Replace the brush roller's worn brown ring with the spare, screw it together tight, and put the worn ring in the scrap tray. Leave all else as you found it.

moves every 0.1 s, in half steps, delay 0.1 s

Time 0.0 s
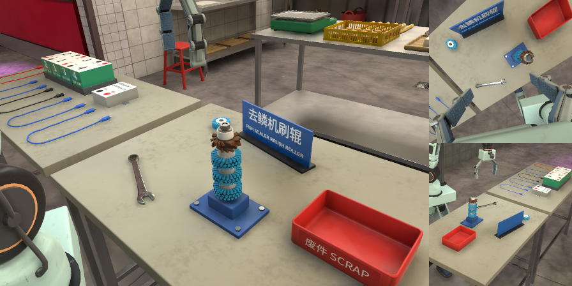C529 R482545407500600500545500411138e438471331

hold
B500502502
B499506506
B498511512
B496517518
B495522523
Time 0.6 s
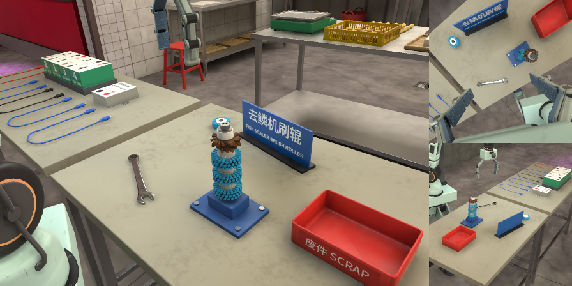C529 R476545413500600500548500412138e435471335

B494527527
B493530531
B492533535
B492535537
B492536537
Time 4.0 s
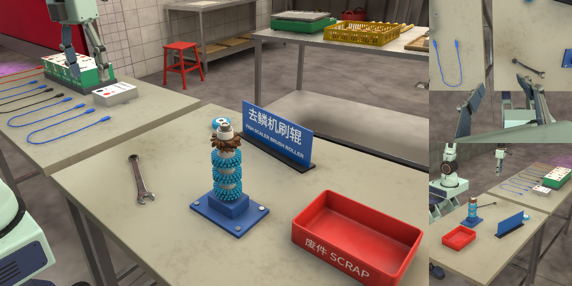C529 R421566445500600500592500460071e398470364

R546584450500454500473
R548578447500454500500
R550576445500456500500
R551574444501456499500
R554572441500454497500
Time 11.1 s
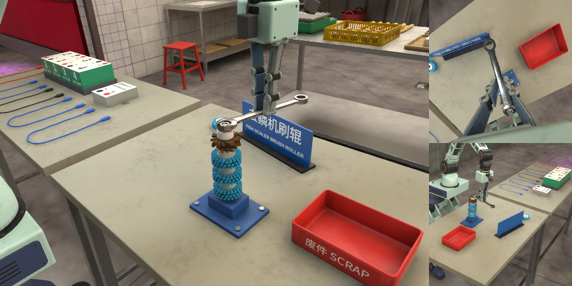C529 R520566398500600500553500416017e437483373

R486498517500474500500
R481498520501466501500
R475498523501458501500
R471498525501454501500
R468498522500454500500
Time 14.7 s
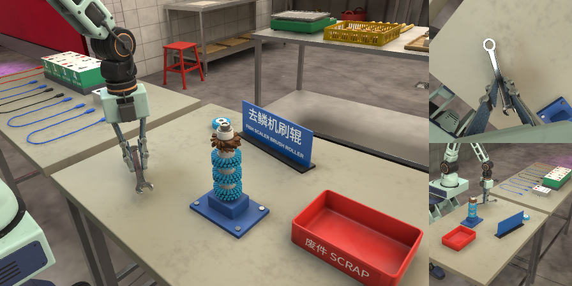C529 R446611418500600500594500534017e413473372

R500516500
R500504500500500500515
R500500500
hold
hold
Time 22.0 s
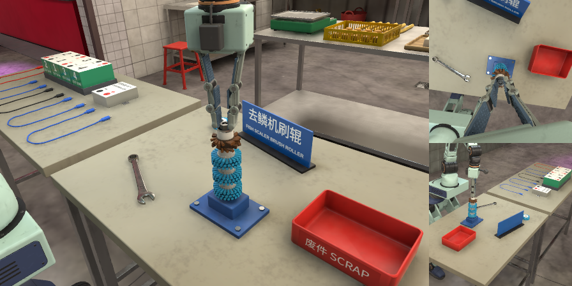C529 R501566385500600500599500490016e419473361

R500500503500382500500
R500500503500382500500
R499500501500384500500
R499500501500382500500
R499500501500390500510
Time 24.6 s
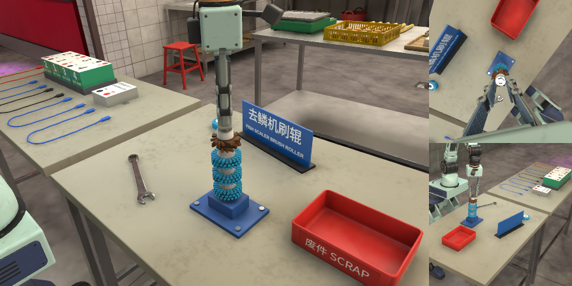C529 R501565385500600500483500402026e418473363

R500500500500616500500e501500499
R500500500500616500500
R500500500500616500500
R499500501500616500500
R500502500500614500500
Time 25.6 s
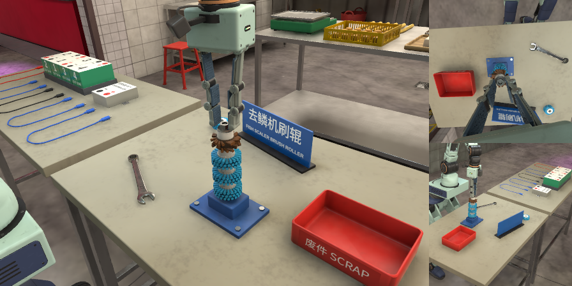C529 R501566385500600500424500565020e418473366

R499500501500464500500
R499500501500410500500
R499500501500386500500
R500500500500382500500
R500500500500382500500
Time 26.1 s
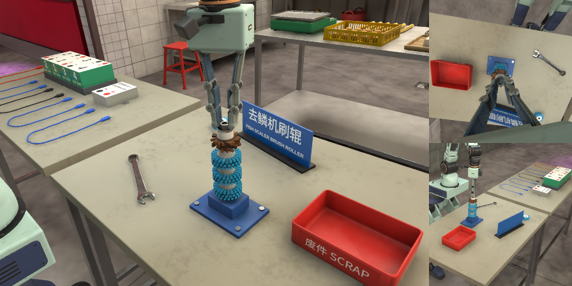C529 R501566385500600500401500512018e418473365

R500500500500384500500
R500500500500384500500
R500500500500382500500
R500500500500382500500
R500500500500384500500
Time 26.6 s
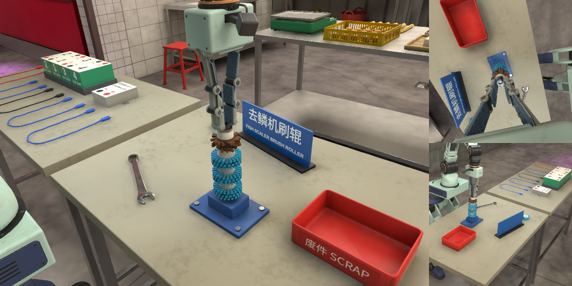C529 R501566385500600500435500424017e418473363

R501500501500384500500
R501500501500382500500
R501500501500382500500
R499500501499384501500
R499500501499384501500
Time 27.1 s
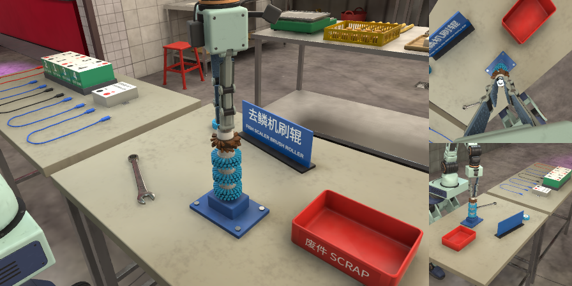C529 R501566385500600500547500412016e419473362

R499500501500384500500
R499500501501382501500
R499500501501382501500
R499500501500384500500
R499500501500382500500
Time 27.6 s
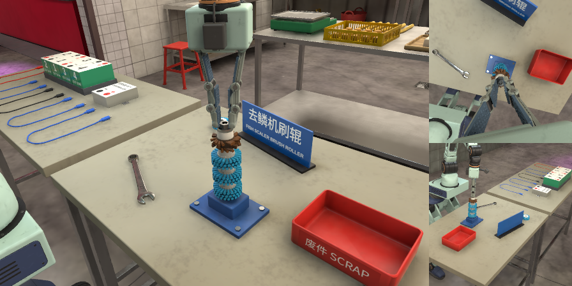C529 R501566385500600500599500490016e419473361

R499500501500382500500
R499500501500384500500
R499500501500382500500
R499500501500390500510
R499500501500432500500
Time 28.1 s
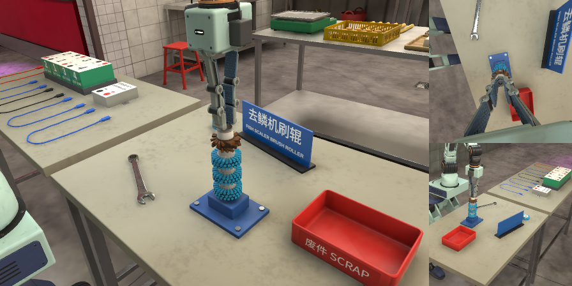C529 R501566385501600500555500584016e419473359

R499500501500474500500
hold
hold
hold
R501496499500548500500
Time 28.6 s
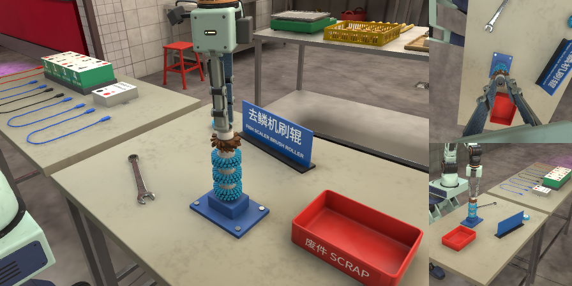C529 R501566385501600500527500596026e419473359

R501494499500596500500
R501496501500614500500
R500498500500618500500
R500500500500616500500
R500500500500616500500
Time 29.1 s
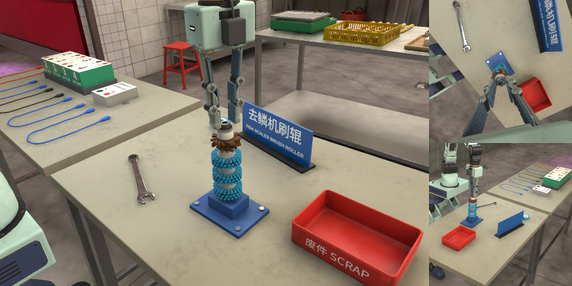C529 R501565385500600500596500529026e419473360

R500500500500614500500
R500500500500616500500
R500500500500616500500
R500500500500616500500
R500500500500616500500
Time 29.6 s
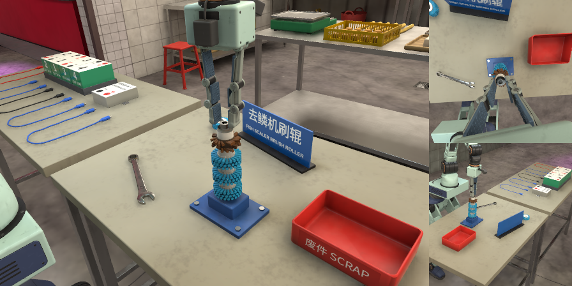C529 R501565385500600500571500430026e419473362

R500500500500616500500
R500500500500616500500
R500500500500614500500
R500500500500614500500
R500502500500618500500
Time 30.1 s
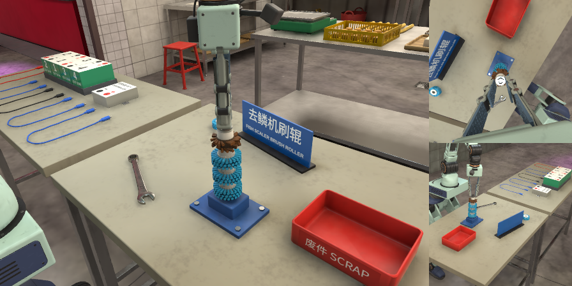C529 R501565385500600500483500402026e419473363

R500500500500616500500
R500500500500616500500
R500500500499614499500
R500502500499618499500e499498499
R500502500500616500500
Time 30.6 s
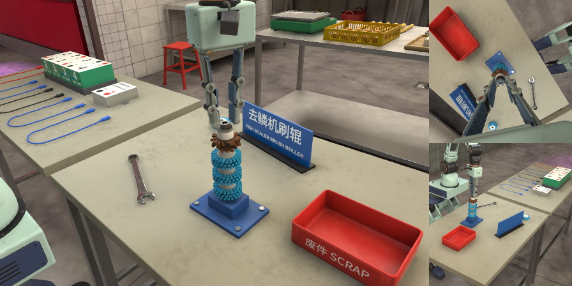C529 R501565385500600500402500480026e418473364

R500502497500616500500
R499504501500616500500
R499504501500610500474
R500502500500574500500
R500500500499526499500
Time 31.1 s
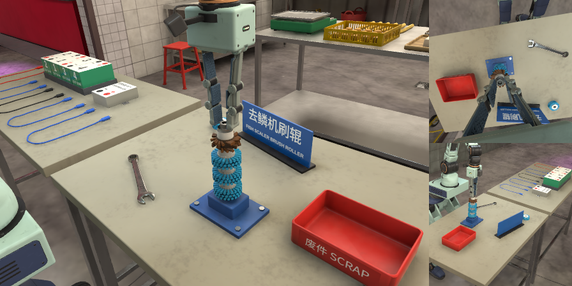C529 R501565385500600500424500565020e418473366

R499500501500462500500
R499500501500410500500
R500500500500388500500
R500498500501384501500
R500498500501384501500
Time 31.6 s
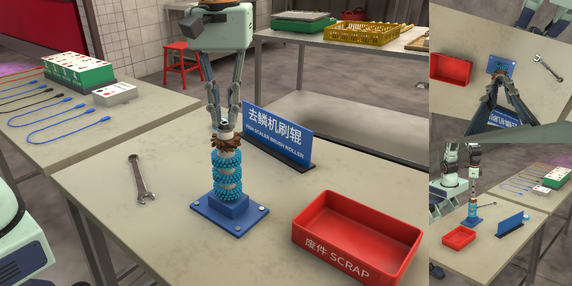C529 R501566385500600500401500513016e418473365

R500498500500382500500
R500498500500382500500
R500498500500382500500
R500498500500382500500
R500498500500382500500
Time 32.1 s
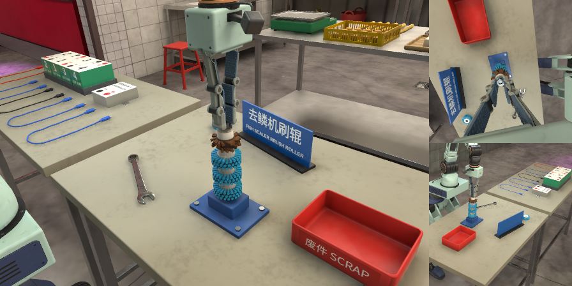C529 R501565385500600500443500418016e418473363

R500500500500384500500
R501498501500382500500
R501498501500382500500
R501498501500382500500
R501500501500384500500
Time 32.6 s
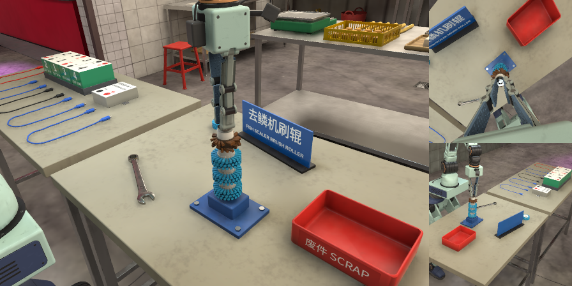C529 R501565385500600500556500417016e419473362

R500500503500382500500
R500498503500382500500
R500500503500384500500
R500500503500382500500
R500498503501382501500
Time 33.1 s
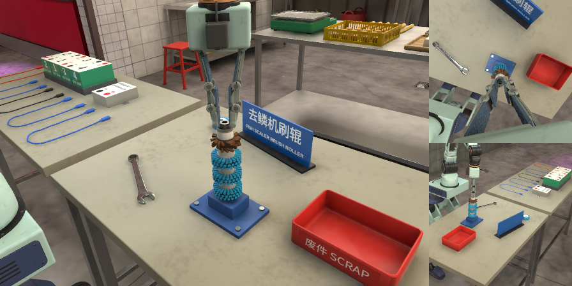C529 R501565385500600500600500501016e419473360

R500500503500384500500
R500500503500382500500
R499500501500382500500
R499500501500390500510
R499500501500432500500
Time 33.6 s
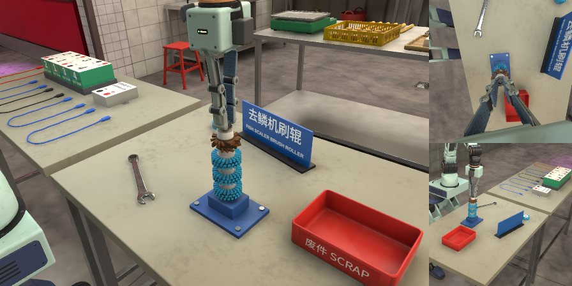C529 R501565385501600500546500589016e420473359

hold
R500500500
R500500500500500500500
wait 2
R500496500500548500500
R500494500500596500500
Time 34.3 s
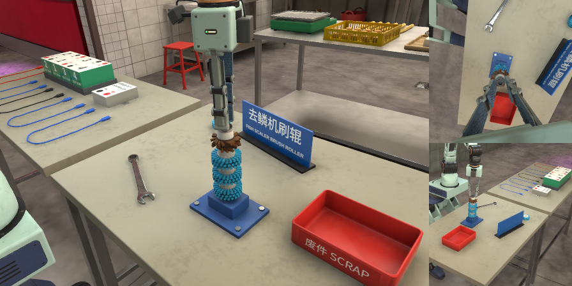C529 R501565385500600500530500595026e420473359

R500496500500616500500
R500498500500616500500
R500500500500616500500
R500500500500616500500
R500500500500616500500
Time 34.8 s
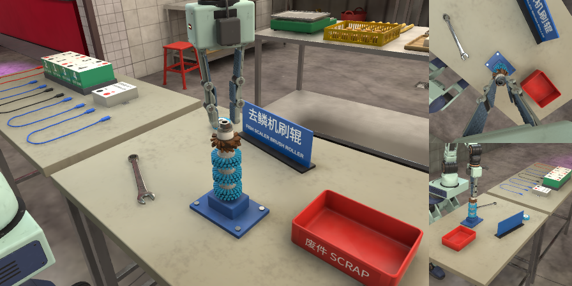C529 R501564385500600500598500520026e419473360

R500500500500616500500
R500500500500616500500
R500500500500616500500
R500500500500616500500
R500500500500616500500
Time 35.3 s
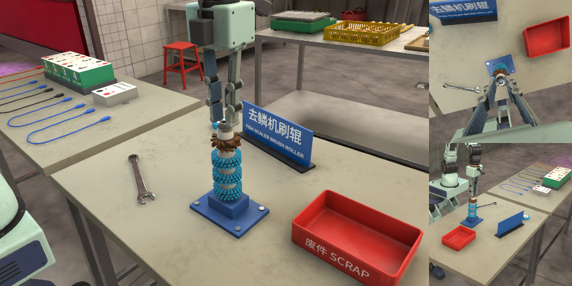C529 R501564385500600500555500416026e419473362

R500500500500616500500
R500500500500616500500
R500500500500616500500
R500500500500614500500
R500500500500616500500
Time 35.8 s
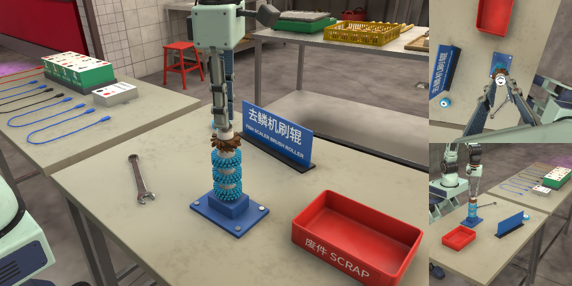C529 R501564385500600500462500408026e418473363

R500500500500616500500
R500500500499616499500
R500500500499616499500e499500499
R500502500500616500500
R500504497500616500500
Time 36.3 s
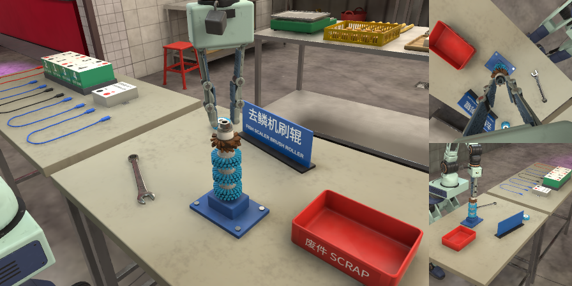C529 R501564385500600500400500501026e418473364

R500504500500616500500
R500502500500610500474
R500502500500576500500
R500502500500526500500
R500500500500462500500
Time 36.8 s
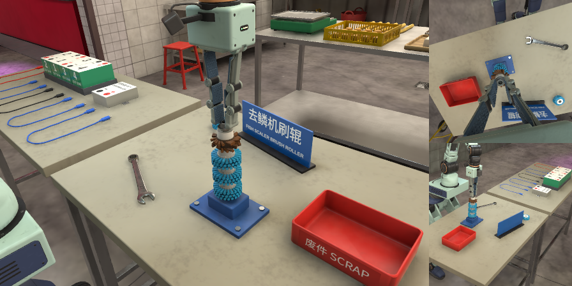C529 R501565385500600500428500569018e418473366

R499500501500410500500
R499500501500388500500
R499500501500384500500
R500500500500382500500
R500500500500382500500
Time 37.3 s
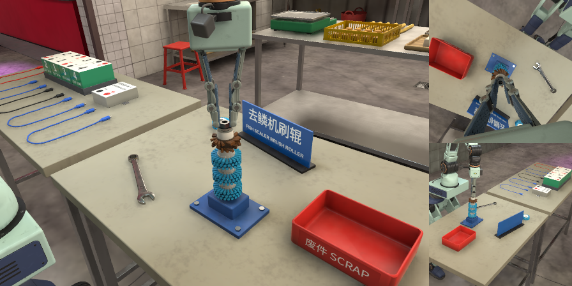C529 R501565385500600500402500480016e418473364

R500500500500382500500
R500500500501382501500
R500500500501384501500
R500500500500384500500
R499500501500382500500
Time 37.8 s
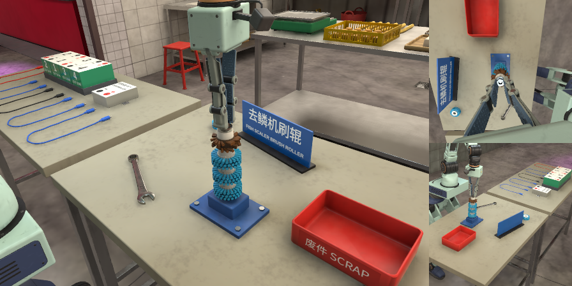C529 R501565385500600500462500407016e419473363

R500500500500382500500
R501500501500384500500
R500500503500384500500
R500500503500384500500
R500500503500384500500
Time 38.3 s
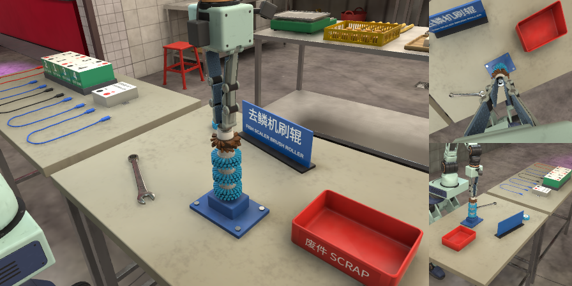C529 R501565385500600500573500431016e419473361

R500500503500384500500
R500500503500382500500
R500500503500382500500
R500500503500382500500
R499500501500384500500
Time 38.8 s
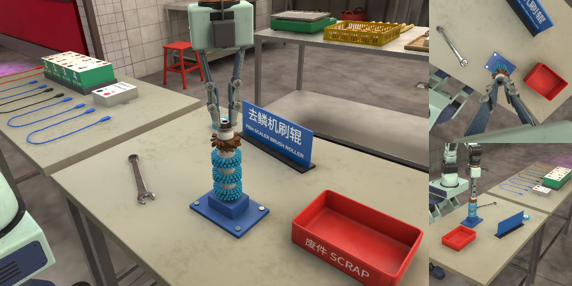C529 R501565385500600500595500532016e419473360

R499500501500382500500
R499500501500382500500
R499500501499390501510
R499500501499430501500
R499500501500476500500
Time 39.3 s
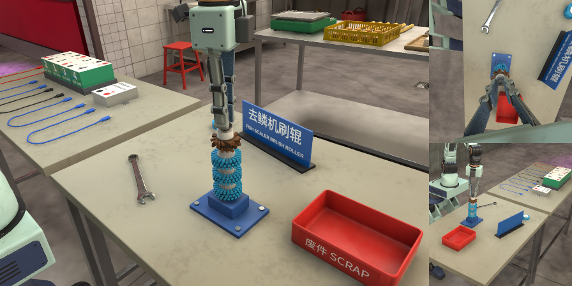C529 R501565385500600499531500595021e420473359

hold
hold
hold
R501496499500546500500
R501494499500592500500
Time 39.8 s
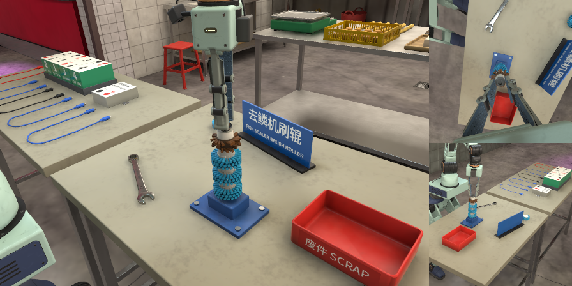C529 R501565385500600500539500592026e419473359

R500496500500610500500
R500498500500612500500
R501500501500612500500
R501500501500612500500
R500500500500610500500
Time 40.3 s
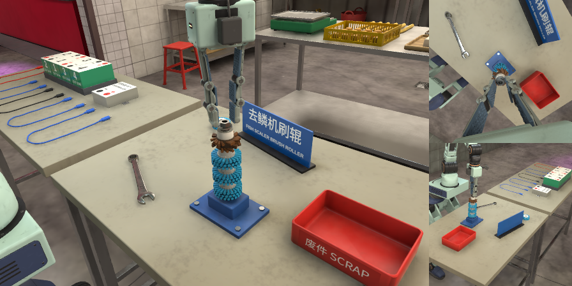C529 R501564385500600500597500523026e419473360

R500500500500610500500
R500500500500610500500
R500500500500610500500
R500500500500610500500
R500500500500612500500
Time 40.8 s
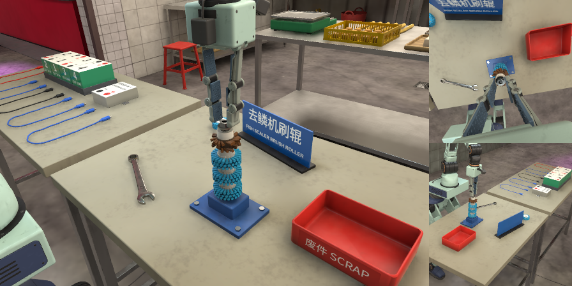C529 R501564385500600500563500422026e419473362

R500500500500612500500
R500500500500612500500
R500500500500612500500
R500502500500610500500
R500502500500610500500
